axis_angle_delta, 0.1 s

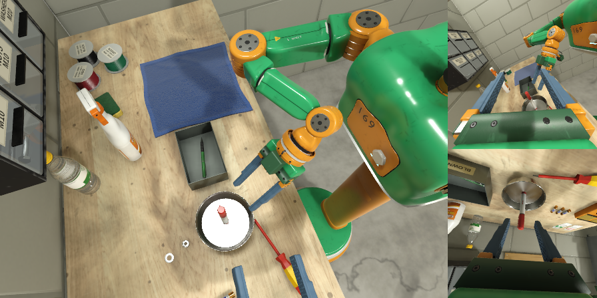R 369 -5 158, 68 15 -72, -23 97 -1, 54. L 391 152 318, -8 -99 -7, -93 10 -34, 80. Camera 422 153 734, -6 -43 -90, -95 29 -8

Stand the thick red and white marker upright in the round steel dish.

right position: -1.6 -0.3 2.7; rotation: -0.55 0.65 -0.53 0.3
left position: 0.0 0.0 0.0; rotation: 0.87 -0.35 0.34 0.1
